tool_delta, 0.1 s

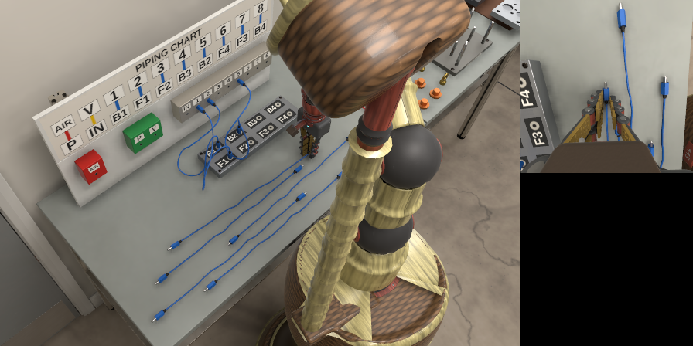R 186 1266 948, 3 100 3, 64 0 -77, 12. Base. Camera 1287, 2 83 56, 100 -2 0

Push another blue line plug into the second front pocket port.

R499499482497497501488 B500500500
